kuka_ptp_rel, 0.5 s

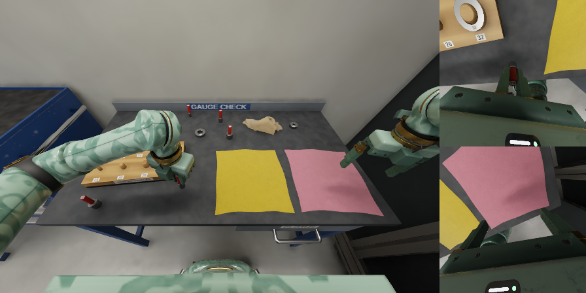R joints 32 81 -20 117 126 -122 87, 379 -432 980, -1 -1 -100, -26 -97 1, 110. L joints 66 34 -66 126 124 -139 118, 367 124 934, 0 0 -100, -30 -95 0, 14. Torso joints 316. Base. Head 0 50. Camera 152 -1 1347, 64 0 -77, 0 -100 0

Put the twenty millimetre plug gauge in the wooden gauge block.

R: PTP_REL {A1 0.04, A2 0.18, A3 0.10, A4 -0.01, A5 0.19, A6 0.03, A7 -0.09}
L: PTP_REL {A1 -0.73, A2 10.32, A3 9.77, A4 -7.65, A5 3.86, A6 -0.97, A7 -10.77}
L: GRIP(0.2)
SET_torso({t1 -1.2})
